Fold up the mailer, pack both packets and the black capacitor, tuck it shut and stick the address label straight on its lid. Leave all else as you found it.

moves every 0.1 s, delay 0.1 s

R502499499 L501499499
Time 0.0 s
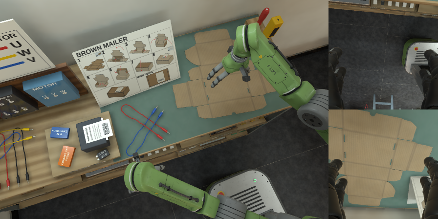C572 R565719358500600500407500464126t518426647i518574647m482574647r482426647e620674306 L484740258500600500593500536126t518574647i518426647m482426647r482574647e551704230

B499504497
B498515489
L501499499 B497527481
B497532477
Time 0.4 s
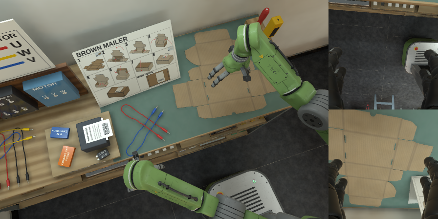C572 R566719358500600500406500466126t518426647i518574647m482574647r482426647e619674305 L483739259500600500594501534126t518574647i518426647m482426647r482574647e549704230

B498527481
B499516489
hold
hold
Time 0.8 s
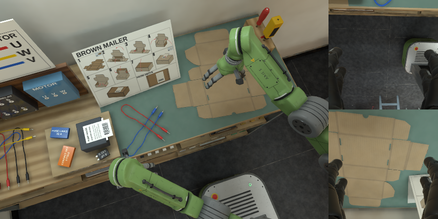C572 R560719355501600500405501470126t518426647i518574647m482574647r482426647e614674301 L473741261501600500595499530126t518574647i518426647m482426647r482574647e541704230

hold
hold
hold
hold
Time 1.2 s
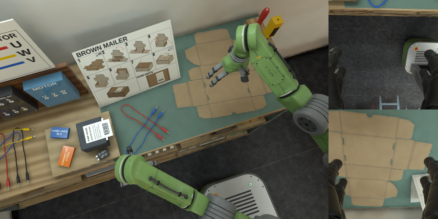C572 R564719357500600500405500470126t518426647i518574647m482574647r482426647e614674302 L477739262500600500595500530126t518574647i518426647m482426647r482574647e541704230

hold
hold
hold
hold
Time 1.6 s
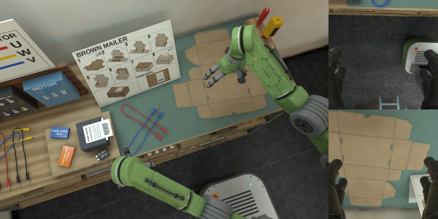C572 R562719356500600500405500470126t518426647i518574647m482574647r482426647e614674301 L475740262500600500595500530126t518574647i518426647m482426647r482574647e541704230

R502498498 L501498499
R500493498e498493501 L500493499e498494501
R500484498e499484501 L500485499e499485501
R501476499e499477501 L501476499e499477501
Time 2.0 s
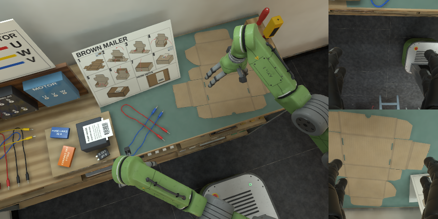C572 R562718357500600500405500470126t518426647i518574647m482574647r482426647e614673301 L475738262500600500595500530126t518574647i518426647m482426647r482574647e541703230

R503472499e499473501 L502471499e499474501
R503470499e499472501 L503470499e498474501
R503472499e499474501 L502472499e498476501
R502477499e499477501 L501477499e498478501
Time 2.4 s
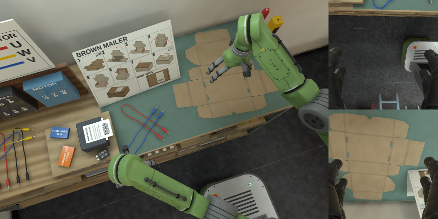C572 R562707357500600500405500470126t518426647i518574647m482574647r482426647e614662301 L475728262500600500595500530126t518574647i518426647m482426647r482574647e541693230

R501480499e499479501 L501479499e499478501
R501483498e499482501 L501483499e500481500
R502490498e500489500 L502490500e500489500
Le500497501
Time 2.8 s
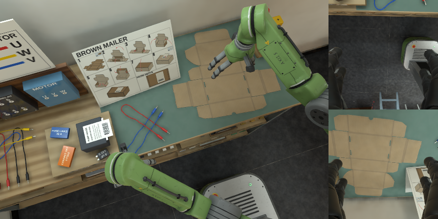C572 R562698356500600500405500470126t518426647i518574647m482574647r482426647e614654301 L475719262500600500595500530126t518574647i518426647m482426647r482574647e541683230

hold
hold
hold
R526502511506501499500t500502500i500499500m500499500r500501500
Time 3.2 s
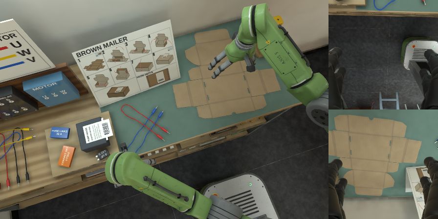C572 R562698357500600500405500470126t518426647i518574647m482574647r482426647e614653301 L475719262500600500595500530126t518574647i518426647m482426647r482574647e541683230

R552505523513501498500t500507500i500493500m500493500r500507500
R566507529516502497500t500512500i500488500m500488500r500512500
R567506530516502497500t500511500i500489500m500489500r500511500
R566507531516502496500t500508499i500490499m500490499r500510499
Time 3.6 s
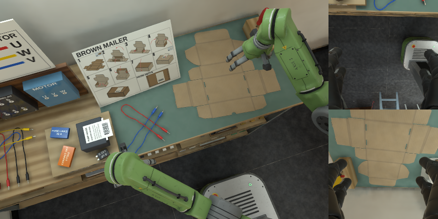C572 R578700365502599514404506472116t518434647i518566647m482566647r482434647e624663299 L475719262500600500595500530126t518574647i518426647m482426647r482574647e541682230

R564508531516502496500t500505500i500489500m500489500r500511500
R562508530516502496500t500505500i500489500m500489500r500511500
R562509530516502496500t500506500i500488500m500488500r500512500e528528492
R557513528514502496500t500507500i500489500m500489500r500511500e526527493
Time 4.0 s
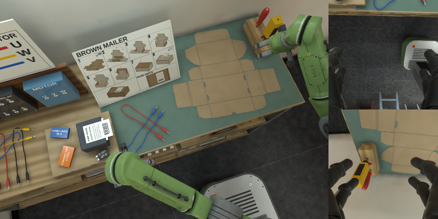C572 R608704380507592538404517477090t518444647i518551647m482551647r482449647e637677295 L475719262500600500595500530126t518574647i518426647m482426647r482574647e541682230

R549519525512502497500t500508500i500488500m500488500r500511500
R534532521509501498500t500508500i500488500m500488500r500512500
R519544518506501499500t500509500i500488500m500488500r500512500
R508554514t500509500i500494500m500494500r500511500
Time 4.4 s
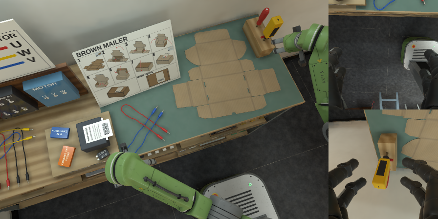C572 R625714391511585551404523482066t518454647i518536647m482536647r482463647e646688293 L476719262500600500595500530126t518574647i518426647m482426647r482574647e541683230

R501559511t500510500i500495500m500495500r500505500
R498560510501500500500t500512500i500496500m500496500r500504500
R498560510t500503500i500494499m500494499r500506499
R498559510t500512497i500478494m500478494r500521494e499512504
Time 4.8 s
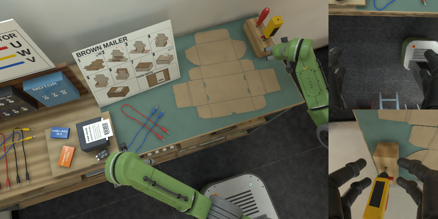C572 R626735395512584552404524483048t518466647i518530647m482530647r482471647e647698293 L475719262500600500595500530126t518574647i518426647m482426647r482574647e541683230

R499556509t500504500i500499500m500499500r500499500
R499536505t500510498i500491498m500491498r500507498
R500514501t500498501i500510502m500510502r500490502
hold
